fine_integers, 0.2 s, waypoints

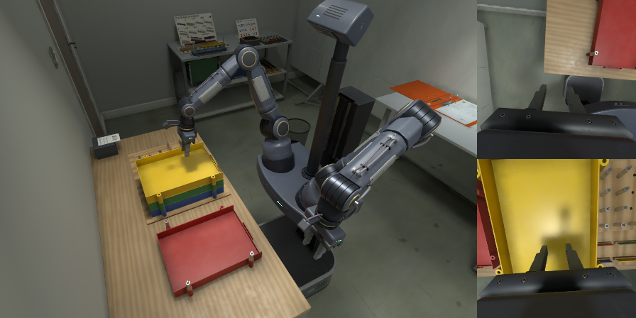R 467 -315 192, 17 1 -99, 1 -100 -1, 36. L 300 380 281, 14 0 -99, -1 -100 0, 40. Base. Camera 680 663 977, -34 -68 -65, -90 44 0
46666,-31464,19213,-31238,-192,-2680,3557,30046,38013,28136,31307,-97,2166,3985,0,0,0

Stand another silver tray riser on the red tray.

47337,-37159,18644,-31365,617,-2673,3557,30042,37985,28146,31317,-97,2160,3985,-21,-9,2
